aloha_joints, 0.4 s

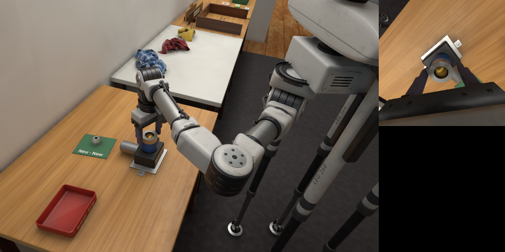R joints -52 89 83 119 -92 -96 161, 659 -55 117, 0 0 -100, 75 66 0, 72. Torso joints 622. Base. Camera 661 617 718, -16 -76 -63, -99 12 10
[-0.907, 1.555, 1.455, 2.084, -1.614, -1.679, 2.811, 0.65, 0.622, 0.000, 0.000, 0.000]

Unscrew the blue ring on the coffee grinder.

[-0.913, 1.542, 1.503, 2.092, -1.577, -1.643, 2.900, 0.65, 0.619, 0.000, 0.000, 0.000]
